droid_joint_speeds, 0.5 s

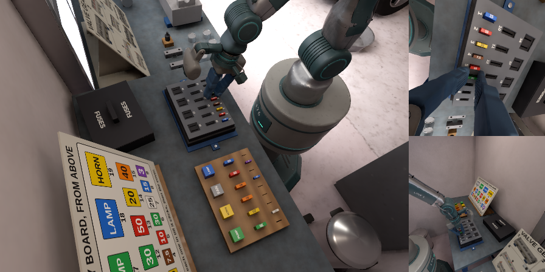R joints -2 -1 136 3 30 82, 419 20 920, 26 4 -97, 96 13 26, 17. Torso joints 64. Camera 602 475 1524, -19 -45 -88, -96 26 7

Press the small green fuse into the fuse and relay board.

[0.00, -0.04, -0.01, -0.02, 0.04, 0.01, 0.64, 0.000]
